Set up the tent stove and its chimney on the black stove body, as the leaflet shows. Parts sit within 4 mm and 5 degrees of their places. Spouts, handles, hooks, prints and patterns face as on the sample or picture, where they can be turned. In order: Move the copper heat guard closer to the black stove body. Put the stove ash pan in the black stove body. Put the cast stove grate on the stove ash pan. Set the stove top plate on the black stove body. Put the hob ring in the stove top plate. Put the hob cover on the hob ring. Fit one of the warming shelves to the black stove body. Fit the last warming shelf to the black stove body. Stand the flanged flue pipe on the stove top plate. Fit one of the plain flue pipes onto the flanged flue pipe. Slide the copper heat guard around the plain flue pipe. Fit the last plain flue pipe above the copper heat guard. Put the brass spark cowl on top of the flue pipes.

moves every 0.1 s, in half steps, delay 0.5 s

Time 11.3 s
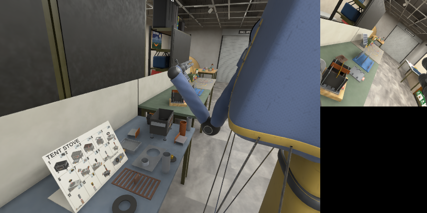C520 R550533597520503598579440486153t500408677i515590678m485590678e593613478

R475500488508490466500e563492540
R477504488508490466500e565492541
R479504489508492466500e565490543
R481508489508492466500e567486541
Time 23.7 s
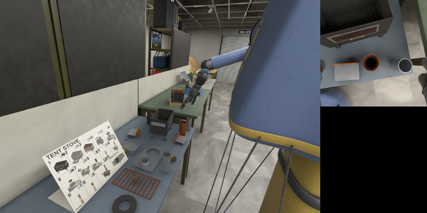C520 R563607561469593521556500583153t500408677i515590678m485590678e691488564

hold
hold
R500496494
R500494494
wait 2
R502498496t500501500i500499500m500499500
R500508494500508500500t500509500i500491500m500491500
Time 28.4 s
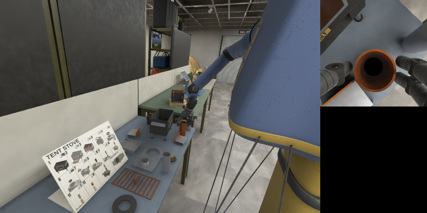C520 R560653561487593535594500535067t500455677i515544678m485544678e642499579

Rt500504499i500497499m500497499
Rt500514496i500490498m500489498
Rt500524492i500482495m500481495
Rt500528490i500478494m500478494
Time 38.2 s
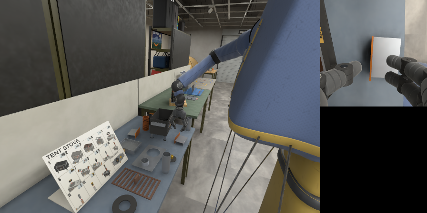C520 R546652536507599512589499454033t500472677i515527678m485527678e614508578

R502532496t500517494i500487496m500487496
R500524498t500500501i500499500m500499500
R502514498t500495502
Rt500490503i500506502
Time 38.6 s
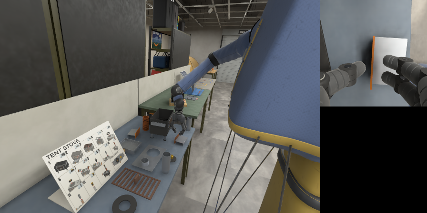C520 R546661537507599512589500454026t500475676i515523678m485524678e612512577

Rt500496501
hold
Rt500504500i500496500m500496500
Rt500505500m500495500
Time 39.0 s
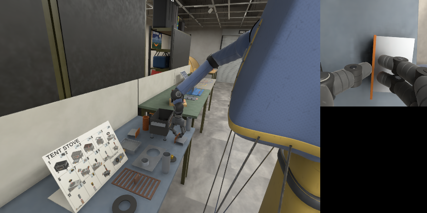C520 R546668537507599512589500454011t500484675i515517677m485517677e611516576

Rt500505500m500495500
Rt500505500i500496500m500495500
Rt500505500i500496500m500495500
Rt500505500i500496500m500495500
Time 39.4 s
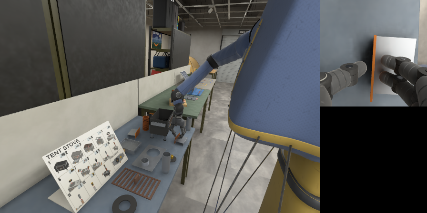C520 R546668537507599512589500454021t500478677i515521678m485521678e611516576

Rt500505500i500495500m500495500
Rt500505500i500496500m500495500
Rt500499500i500495500m500498500
Rt500501500i500499500
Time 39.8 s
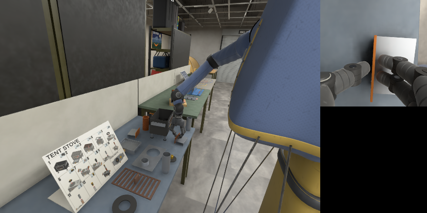C520 R546668537507599512589500454008t500484676i515515678m485514678e611516576

Rt500511495i500493497m500492496
Rt500521490i500487494m500485493
Rt500527485i500481491m500479490
Ri500481491
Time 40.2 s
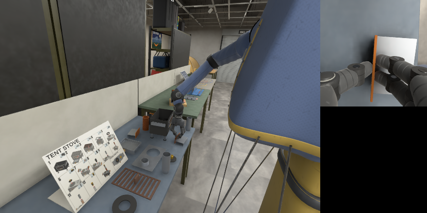C520 R546668537507599512589500454002t500487677i515511678m485511679e611516576

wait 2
R502482496e500488502
R507468490
R528462472500500498500
R550468445498502496500
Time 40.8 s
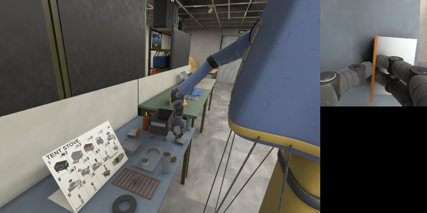C520 R546668537507599512589500454000t500489676i515510678m485510678e611516576

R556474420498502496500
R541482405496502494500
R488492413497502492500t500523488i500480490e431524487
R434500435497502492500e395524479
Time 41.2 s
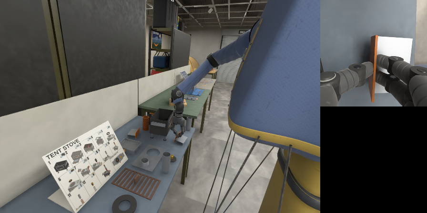C520 R548664535507599512589499454000t500490676i515510678m485510678e613513577

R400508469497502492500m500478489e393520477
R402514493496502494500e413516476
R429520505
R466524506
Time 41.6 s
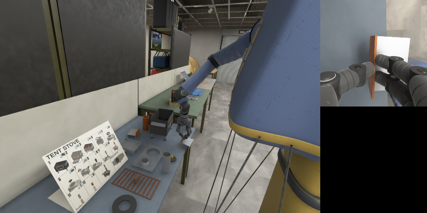C520 R555660518510599510588496452000t500491675i515511678m485510678e608516576

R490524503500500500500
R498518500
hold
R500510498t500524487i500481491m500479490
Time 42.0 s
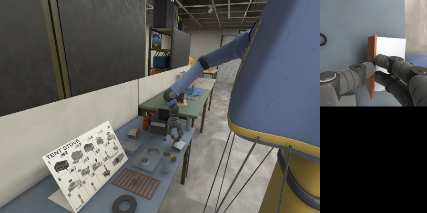C520 R536664515515599508587491451000t500491675i515510678m485510678e589520571

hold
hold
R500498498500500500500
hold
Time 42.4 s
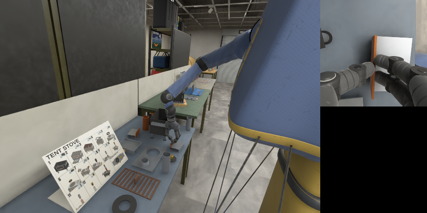C520 R535667516515599508587490451000t500491675i515510677m485510678e587521570

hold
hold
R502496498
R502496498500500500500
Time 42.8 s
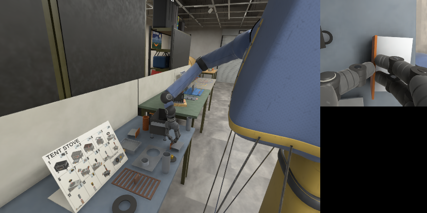C520 R535666516515599507587490452000t500491675i515511677m485510678e587521570

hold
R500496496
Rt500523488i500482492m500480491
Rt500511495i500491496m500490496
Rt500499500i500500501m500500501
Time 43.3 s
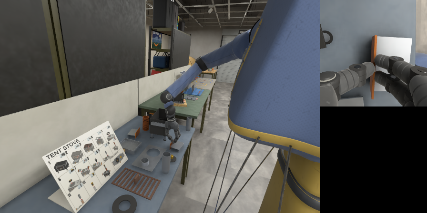C520 R535666516516598507587490452000t500491675i515510677m485510678e587521570

Rt500498500i500502500m500502500
Rt500498500i500503500m500503500
Rt500497499i500504499m500504499
Rt500491500i500509500m500509499
R500498498t500482500i500516500m500516499
Rt500476501i500523501m500522500
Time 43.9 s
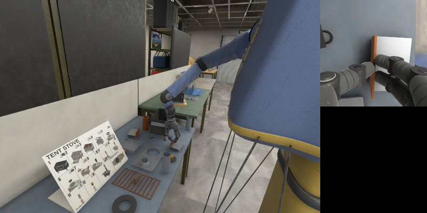C520 R535666516516598507587490452000t500489676i515512678m485511679e587521570

Rt500473501i500527500m500526500
Rt500472501i500528500m500528500
Rt500472500i500528500m500528500
Rt500474500i500528500m500528500
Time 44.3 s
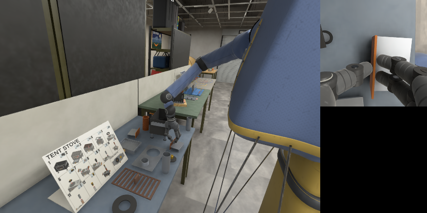C520 R535666516516598507587490452013t500483676i515518678m485518678e587521570

Rt500472500i500528500m500528500
Rt500472500i500523500m500525500
Rt500482500i500520499m500520499
Rt500489499i500513499m500513499
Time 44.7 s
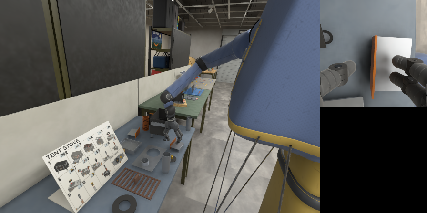C520 R535666516516599507587490452075t500450677i515548678m485547678e587521570

hold
Rt500497499i500502500
hold
Rt500499500
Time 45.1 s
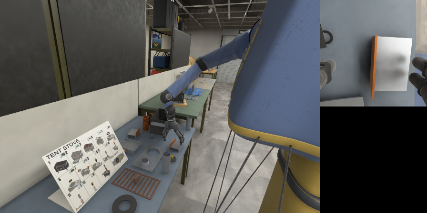C520 R535666516516599507587490452144t500415678i515581679m485581679e587521570

hold
hold
R502490498
R502480496500500502500
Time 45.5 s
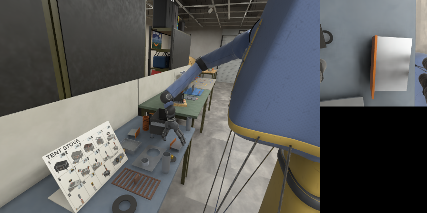C520 R535666516516599507587490452153t500409676i515591678m485591678e587521570

R482466495
R453454491500498502500
R417452486498496504500
R393462481498494504500
R379470482498494506500e426492475
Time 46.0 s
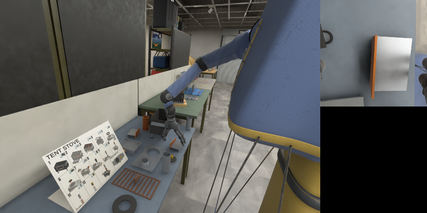C520 R535665516516599507587490452153t500408677i515591678m485591678e588520571

R375476479496494506500e424492473
R375478481495492508500e428494471
R375478479495492508500
R375478479495492508500
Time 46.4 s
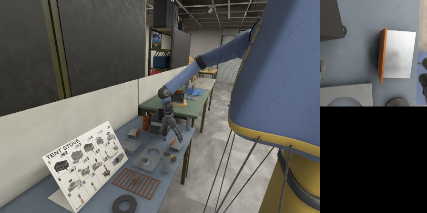C520 R523657514513599506588492453153t500408677i515591678m485591678e580518569

R377480482497492508500
R375482481497492510500
R375484479497492510500
R379492480497494508500e427500449
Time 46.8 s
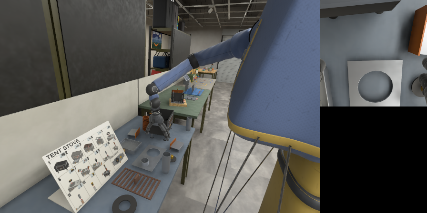C520 R496653511509600504591494458153t500408677i515591678m485591678e564516563

R385500480498496506500
R413514486500496506500
R453528491
R486528497
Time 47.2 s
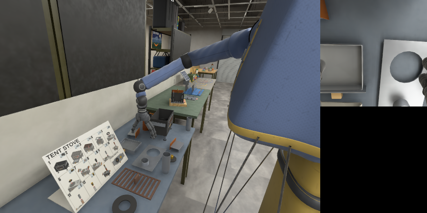C520 R470650508504600501593497463153t500408677i515591678m485591678e549516554

R502514498500500502500
R504502498
hold
hold
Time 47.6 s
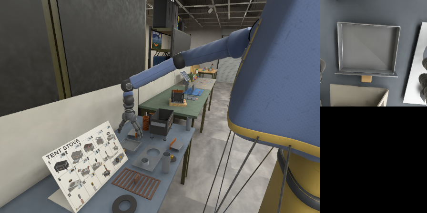C520 R449652505501600500594499467153t500408677i515591678m485591678e537518545

R500506498
R500522500
R500544502502502500500
R500562502
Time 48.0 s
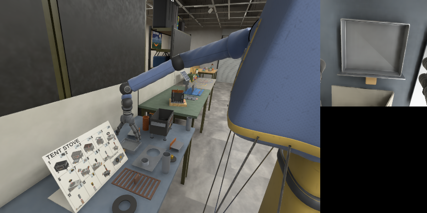C520 R448655505500600499594500467153t500408677i515591678m485591678e536519544

R502564500
R502554500
R500538498
R502530496
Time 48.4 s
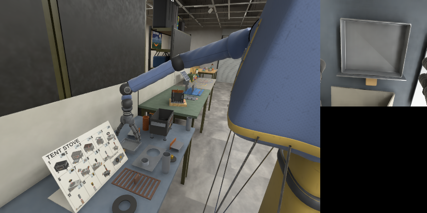C520 R447658505500600500594500467153t500408677i515591678m485591678e536522543

R500516498
hold
hold
Rt500501500i500499500m500499500
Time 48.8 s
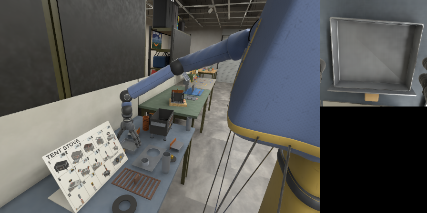C520 R447671506500600500594500466153t500408677i515591678m485591678e535529538

Rt500505500i500495500m500495500
Ri500495500m500495500
Ri500501500m500500501
Rt500511504i500492503m500492503
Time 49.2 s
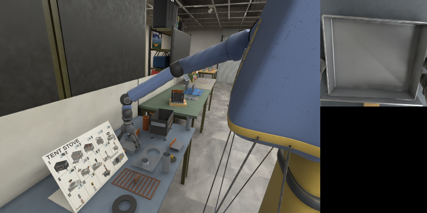C520 R447674506500600500594500466153t500408677i515591678m485591678e534531537

R502496498t500523507i500482506m500482506
Rt500531508i500474507m500473507
Rm500475506
Rt500531506i500475505
Ri500476505m500476505
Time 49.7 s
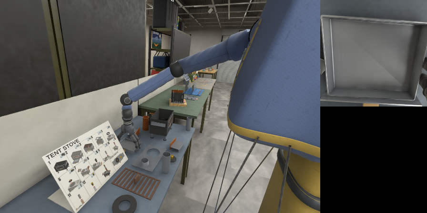C520 R447674506500600500594500466153t500411676i515590678m485589678e535531537

hold
hold
R500490498500498500500
R500478498500494500500
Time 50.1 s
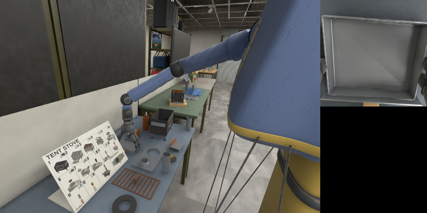C520 R447674506499600500594501466152t500412677i515586679m485586679e535531538

R500470498500480500500
R500470498500458500500
R500474498500442500500e482464501
R502478498500434500500
R500478500500432500500
R504482502500430498500
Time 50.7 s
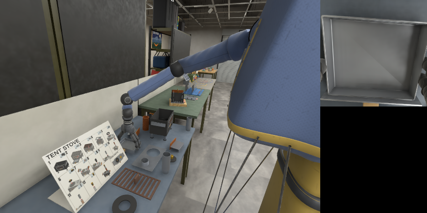C520 R447672506499600500595501469152t500412677i515586679m485586679e535528539

R502486506500430500500
R503494508500432500500
R503500508500432500500
R504506504500432500500
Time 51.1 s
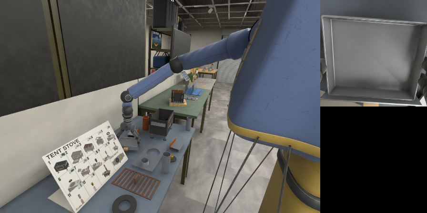C520 R448668506499600500599501511152t500412677i515586679m485586679e532520540

R500508502502432500500
R502510500502434500500
R500512498500444500500e479490481
R502514498500462500500e483498483
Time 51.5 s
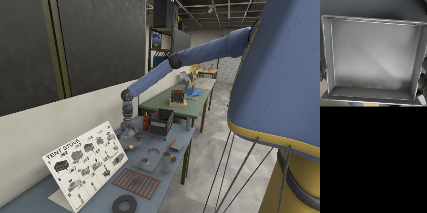C520 R448667507499600499582501558152t500412677i515586679m485586679e530514540

R502516498500480500500e489510485
R502516496500492500500e495516488
R502510498
hold
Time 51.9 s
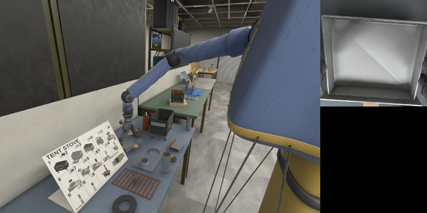C520 R448670508500600499545501589152t500412677i515586679m485586679e526511537

hold
R500498498t500522505i500484504m500484504
Rt500506502i500495502m500495502
Rt500499500i500501500m500501500
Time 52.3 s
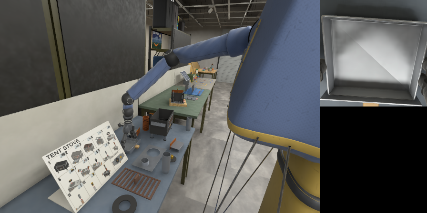C520 R448674508500600499532501595152t500412677i515586679m485586679e524512535

Rt500498500i500502500m500502500
hold
Rt500500501
R502498498t500500501
hold
R502494498
R500478498
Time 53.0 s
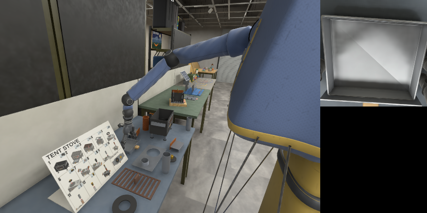C520 R448674508500600499532501595153t500409677i515589678m485589678e524512535

R500460498500502502500
R502440498502510502500
R508434495502522502500t500500499i500501500m500501500
R515438493502542506500t500499499
R525454492499560508500i500501500m500501500
